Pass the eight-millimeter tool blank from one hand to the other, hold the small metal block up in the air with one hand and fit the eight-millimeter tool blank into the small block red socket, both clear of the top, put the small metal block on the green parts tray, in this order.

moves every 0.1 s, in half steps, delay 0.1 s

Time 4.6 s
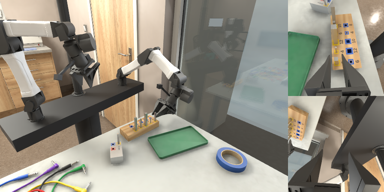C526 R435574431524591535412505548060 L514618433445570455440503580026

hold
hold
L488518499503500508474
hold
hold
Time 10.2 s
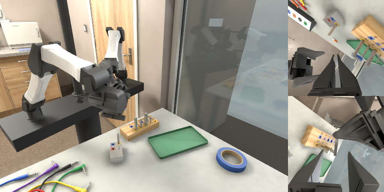C526 R473591410538562568519422560057 L469597416548547426546559567007

R505482510500502494500
R507486517500504494500
R506494523498506496500
R510500529498506496500
R516508531496506496500
R522526530496506500500
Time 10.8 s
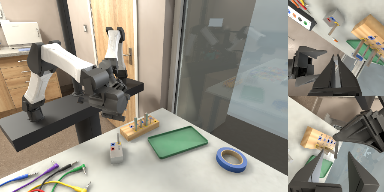C526 R473592413539562568521422559057 L469597416548547426546559567007

R526540528498504502484
R524538522498504502500
R521532518
R513530511
hold
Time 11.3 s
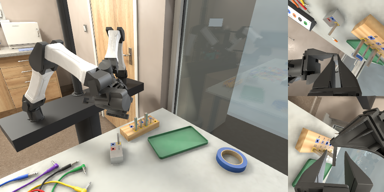C526 R476596418539562568521422559041 L469597416548547426546559567007

hold
R502518500498502504485
R502518502
hold
hold
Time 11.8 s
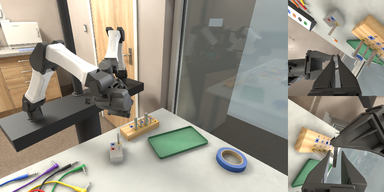C526 R477597418541562567521422559026 L469597416548547426546559567007

hold
R500518504500502506474
hold
hold
R498516504
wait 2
L499488484494500498515
hold
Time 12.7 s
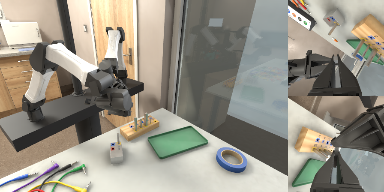C526 R477597418541562567521422560007 L469597416548547426546559567007

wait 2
L500492494498498498500
L499494510500498498500
R500512498500500504500 L496494522502496500500
R505504486500500502500 L494490528
R510492473502500498500 L489486535
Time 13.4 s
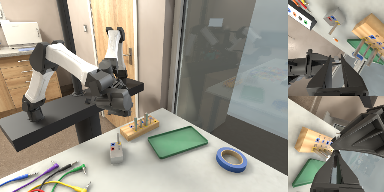C526 R477597418541562567521422559007 L469597416548546425546559566022

R515480457502498494500 L487482539
R516460447499494488500 L487482539502498500500
R511440441496490480500 L489484539504500496500
R498414444490484467500 L490498529513508491509
R482384452485478457500 L489514507517516489500
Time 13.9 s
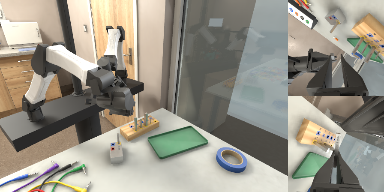C526 R481592410544562565515423563007 L466593420548546425546559566022

R467372465480472450500 L491524485523524486510
R458366475476470446500 L492532467527532482500
R453362480472468440500 L492538451530538478509
R451368484473468438500 L498546450532542474500
R449388486471470438500 L501554456534544471508
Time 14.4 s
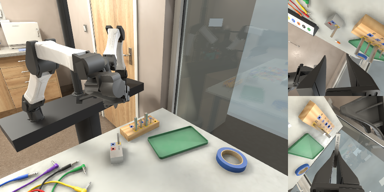C526 R477575402551558563488432572007 L465596416542550425559548565048

R447410484468470439500 L503558460536546471500
R443430488464472439500 L503558460534548471508
R434448491464472441500 L505558460534548471500
R428462497462472441500 L509562463532550470506
R428470499461472439500 L509566463530550470500
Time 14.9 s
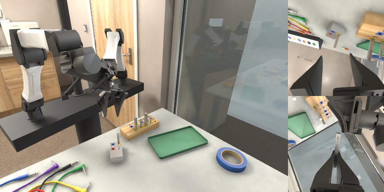C526 R466562398559552561460453579007 L466604407533557425579527555069

R428480501459474437500 L511568465530552470500
R425488504457474437500 L515572465528552470500
R429496507455476438500 L515568465526552472500
R435500505456478441500 L516564469524550474500
R447500506462480449500 L514556475522544478500
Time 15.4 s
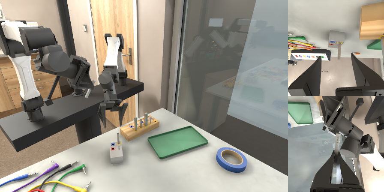C526 R452562398566547559443480580007 L468613401524562426592509538070

R461498507471482458500 L509546481517536483500
R477496506 L505534488513526487500
R489494507
hold
R497490508497496490500
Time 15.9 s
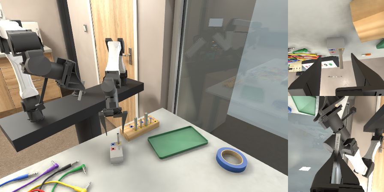C526 R443564399570543557435506576007 L470618397517566427598497520070

hold
hold
L502518494
L503520490
L506526478504504500500
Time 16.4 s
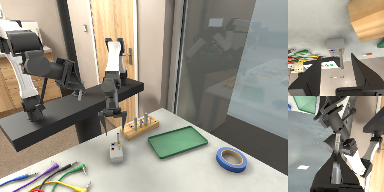C526 R443563399570543557435507575007 L470618397517566427598496519070

L506534470
L509542463504504500500
L511550459502504500500
L511552459498504500500
L513552459496502500500
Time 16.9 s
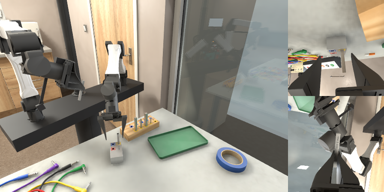C526 R443563399570543557435507575007 L471621391516565426598496518070

L511550465494502500500
L510544469
L508534473
L508524477
hold
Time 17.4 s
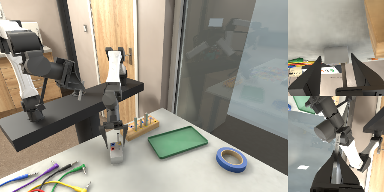C526 R443563399570543557435507575007 L472630387516565426598496517070

L507508483
hold
hold
hold
hold
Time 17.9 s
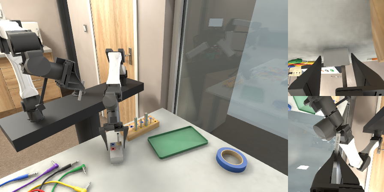C526 R443563399570543557435507575007 L472630386516564425598496518070

L510520503504498498500
L513530513508494499500
L515534519512492499500
L514538521512492499460
L514538521512492499460
L513534519510492501460
L513534517510494499460
L513534517510494499490
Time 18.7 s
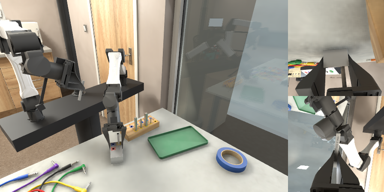C526 R443563399570543557435507575007 L473631387517565426598496519050

L513534517510494499490
L513534517510494499490
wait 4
L514488497492494499500
L516442479478494498500
L513394465468498498500
L510350453462504497500
L506324448460510497500
L500304446454516497500
L494292447448524496500
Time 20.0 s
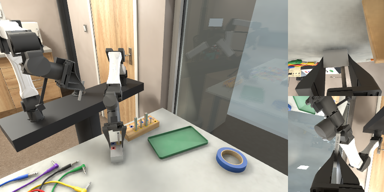C526 R443564399570543557435507575007 L473628387516564425598496517050

L488296453444532496500
L483314463444540494500
L478334468442548494500
L474346474442552492500
L470350478442556492500
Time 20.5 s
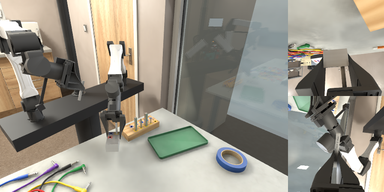C526 R443564399570543557435507575007 L471616388504557418600497503050

L467342479440558491500
L466330477436560491500
L464322475432562493500
R499492508 L464320477430562493500
R501496510498498496500 L461324479430564493500
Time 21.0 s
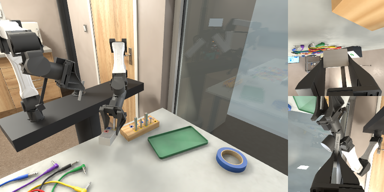C526 R443564399570543557435507575007 L466613394478550416596497473050

R507502515496500500500 L461332487434564493500
R518510521 L458346497440564493500
R528520528496500500500 L457354507444564494500
R540530533 L460346503442564494500
R550538532 L464338497440562493500
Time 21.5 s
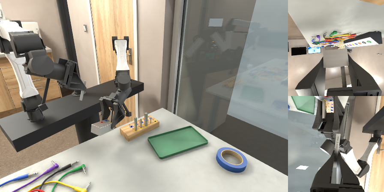C526 R445566403569543558433507574007 L461605396454539420584492447050

R554538530494504498500 L468342496442556494500
R554534524494504496500 L472350496446550494500
R547528514494506496500 L477356490450540494500
R538522505496506496500 L481362489452532494500
R528514498496506498500
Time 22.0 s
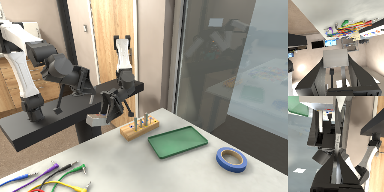C526 R451573410567544560431505573007 L457601399437532429571486431050

hold
hold
hold
R502498498499498492500 L498376478462512497500
R500492502497496484500
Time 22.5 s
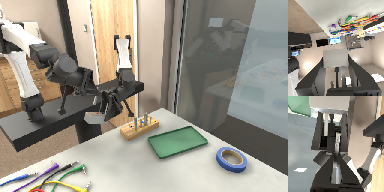C526 R455574410569544558433507574007 L456600400433530432567484427050

R502496502498492478500
R504502506496490472500
R510510503497488466500
R514522501497486464500
R516526499499486464500
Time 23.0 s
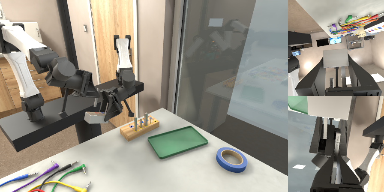C526 R454578410570539559432512572007 L456599400432530432566485427050

R518522497498486468500
R518516497498488472500
R516510497
hold
hold
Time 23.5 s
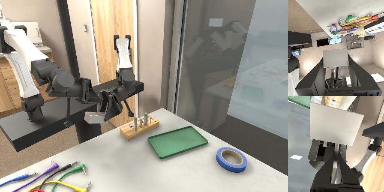C526 R456583410572531563431520569007 L456599400432530432566485427050

R504498500
hold
hold
hold
R500500504500500496500
R500496506498502498500
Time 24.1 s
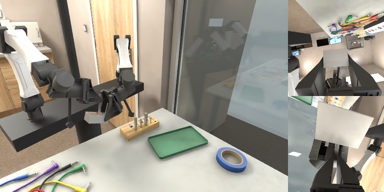C526 R457582410572529563431523568007 L456599400432530432566485427050

R498496506
R498496504498504500500
R498504496498506500500
R497514490500506502500
R497520490
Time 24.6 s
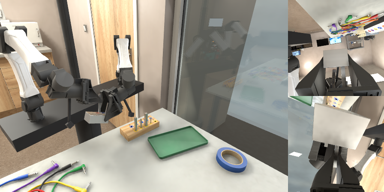C526 R456582410572529563431523569007 L456599400432530432566485427050

R497518492
R496500494500500500500 L498380478
R492484495500500496500
R490480493
R490478493
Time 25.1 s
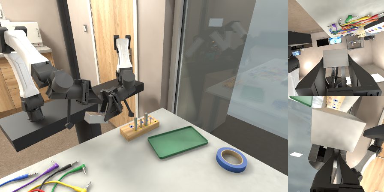C526 R456583410573529562432522570007 L456599400432530433566485427050

R491478491498500496500
R491478491
R493478489496500496500
R493478489
R490486497500500500500
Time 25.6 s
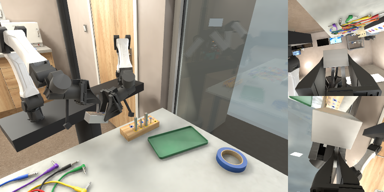C526 R454583409573529562432522570007 L456599400432530433566485426050

R488496505502500502500
R489498509504500502500
R489500511506500504500
R487502513
R485506515508500507500
R487514507507504515500
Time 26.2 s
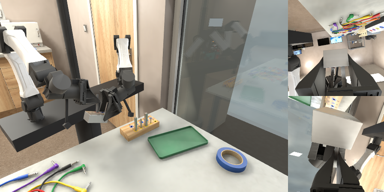C526 R453582410572529563431521569007 L455599400431529433565485426050

R490522499506508521500
R492524495504510524500
R495524492504512528500
R499524492504512528500
R499524490504512528500
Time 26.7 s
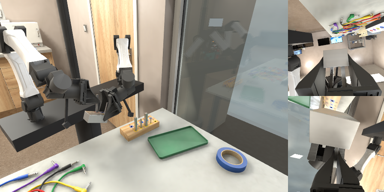C526 R454583410571532562431517570007 L455599401431529434565485426050

R499526490502512528500
R499528488502512526500
R497526488500512524500
R497526488
hold
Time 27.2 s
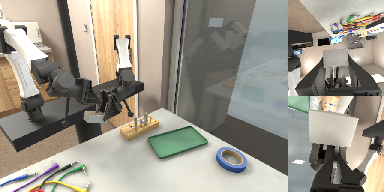C526 R454584410571536561432512572007 L455599401431530434565486426050

R495524490
hold
R495524490499510518500
R495526490498512522500
R497526490498514524500
R497526488498516524500
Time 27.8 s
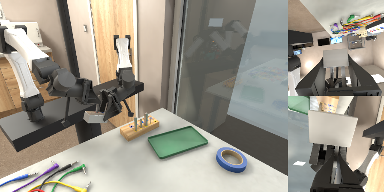C526 R455584410571538560432511573007 L455599401431530434565486426050

R499524486
R501520486499512516500
R499524486499508512500
R495526488501506508500
R493526489502504504500
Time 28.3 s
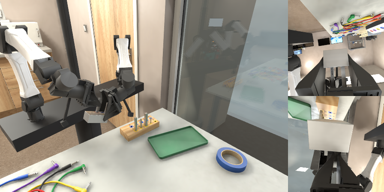C526 R455587409570543556435507576007 L455599401431530434565486425050

R492526493
R490528493502500502500
R490530493
R490530493502500504500
R488530493
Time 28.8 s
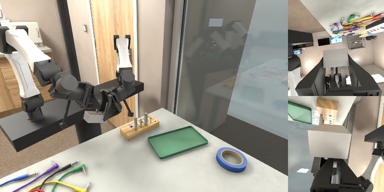C526 R454589408571544556436507576007 L455599401431530434565486426050

R488532493
hold
hold
hold
R500504496498500498500
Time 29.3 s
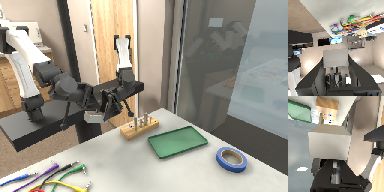C526 R454590408571542557435507575007 L455599401431530434565486426050

R510482499497498492510
R510478501497498490507
R510476501
R504474498
R496470498501500492500
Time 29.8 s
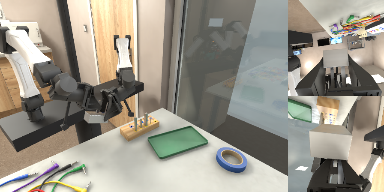C526 R455589408571541557435509575014 L455599401431530434566486426050

R487464491
R477458486
R464450477
R454440472500496494509 L504378472460506495500
R434434471498496494500 L512376473464502497500
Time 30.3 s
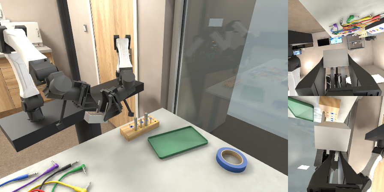C526 R452586404573540556436509577016 L455599401431530434566486426050

R415432478498494496509 L524370476470496498500
R401442488 L548356478474488498500
R398454500502492498508 L572340479478478496500
R411472509504492502500 L598324477478470494500
R431488517506492504500 L618314477479462492500
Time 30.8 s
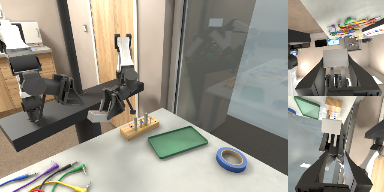C526 R437577396574542553438511578040 L462596402437533430571490431050

R456492519 L632316480481458493500
R477492514 L639332486484456493500
L643372489494454494500
L645412491500452496500
L647434491504450496500
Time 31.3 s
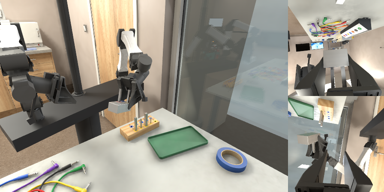C526 R431577399571542557435508576040 L487585402458539418587492452050

L647448489502450496500
L646464483502450494500
L644482479501452492500
L642496473497452492500
L641500471493454489500
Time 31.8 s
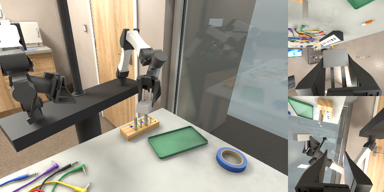C526 R431577399571542557435508575040 L511588405483550415598496478050

L639504468491454487500
L639506468489456487500
L639506466485458485500
L639506464483458485500
R505492492500500498500 L635506460483462483500
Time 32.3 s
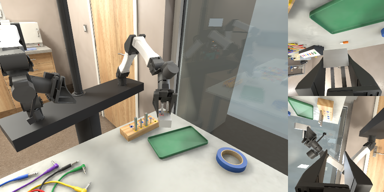C526 R431577399571542557435508575040 L528603407502559420600497501050

L626504457481464483500
L606494454477472480500
R502494494 L584484454475480480500
L557482460477488484500
L541478463477492486500
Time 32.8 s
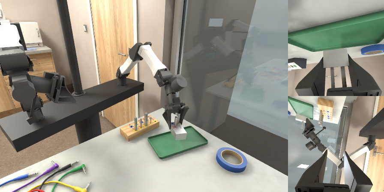C526 R431577399571542557435508575040 L542621410517566427598496518050

L533464460475496486500
hold
L529446460
hold
hold
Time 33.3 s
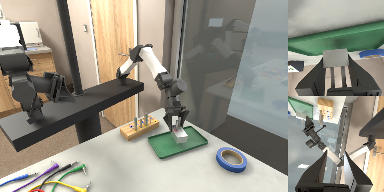C526 R431577399571542557435508575040 L543623409518565426598496520050

L523450462477502484500
L521454457477504482500
L519462455477506480500
L517470455
L519478455479506480500
L519484457479506480500
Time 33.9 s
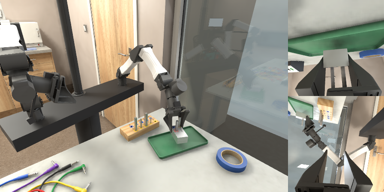C526 R431577399571542557435508575040 L543624409518565426598494519050

L519480457
L517476459479506482500
L510488469485504487500
L506506478491504491500
L499526492496502496500
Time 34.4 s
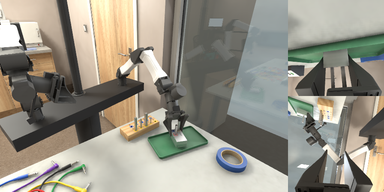C526 R431577399571542557435508575040 L542630409517566427598494518050

L492546503502502498500
L491550507504502500500
hold
hold
L489546507506502500518
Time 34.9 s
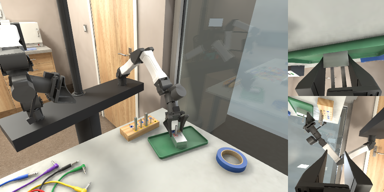C526 R431577399571542557435508575040 L542630409518565426598493518050

hold
hold
hold
L491532507
L491510511
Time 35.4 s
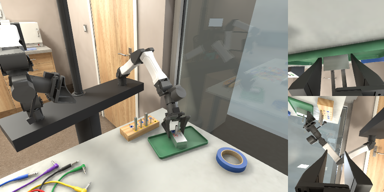C526 R431577399571542557435508575040 L542632409517566427598493518068

L493486517
L494470522506502502500
L494454528
L492430531504504504500
L490402529
L489378533
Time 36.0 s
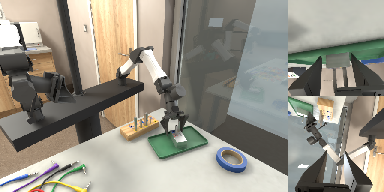C526 R431577399571542557435508575040 L541629412516568429598495517068

L491364539496504500500
L491368545
L488382547
L491408541
L489434533502504504500
